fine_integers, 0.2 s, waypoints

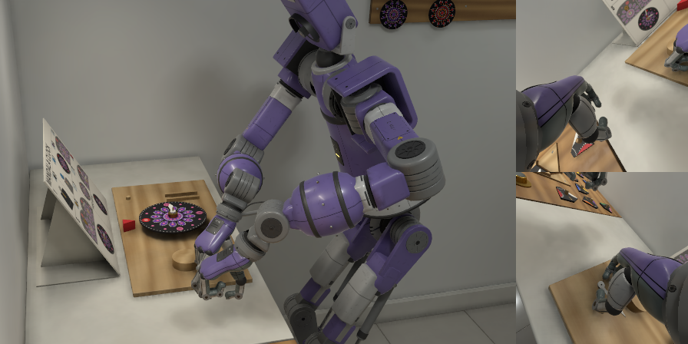R 410 179 8, 0 0 -100, 85 52 0, 13, tips 18 27 107, 18 66 108, 6 43 74, -10 40 66. L 450 401 85, 0 0 -100, -97 26 0, 13, tips 17 -28 106, 18 -67 107, 6 -44 74, -10 -40 66. Base. Camera 727 1611 921, -26 -88 -40, -96 27 3
40953,17927,804,-15357,-27402,44,1262,1778,2723,10659,1775,6640,10767,647,4330,7426,-993,4017,6551,44990,40095,8532,19083,-24930,-28,1270,1717,-2765,10650,1752,-6686,10748,645,-4385,7439,-989,-4029,6607,0,0,0

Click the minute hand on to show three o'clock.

40929,17942,676,-15355,-27393,46,1161,1773,2872,10656,1717,6527,10791,648,4331,7437,-1043,4016,6533,44992,40099,8526,19083,-24930,-27,1290,1704,-2780,10637,1752,-6691,10744,643,-4390,7445,-989,-4002,6663,-7,-8,0
